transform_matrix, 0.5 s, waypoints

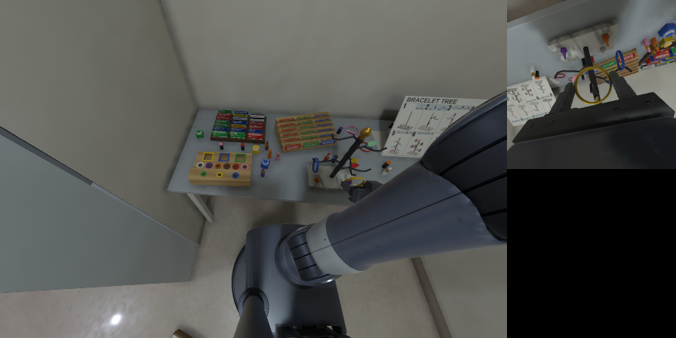R 284 -216 199, 74 -5 -67, 6 100 0, 69. Base. Camera 10 152 742, 54 -1 -84, -1 -100 0
matrix: -0.673 0.062 0.737 0.284 0.041 0.998 -0.047 -0.216 -0.739 -0.002 -0.674 0.199; gripper: 0.069
base: 0.000 0.000 0.000

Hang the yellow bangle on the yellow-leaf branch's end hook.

matrix: -0.640 0.099 0.762 0.287 0.060 0.995 -0.079 -0.224 -0.766 -0.005 -0.642 0.201; gripper: 0.063
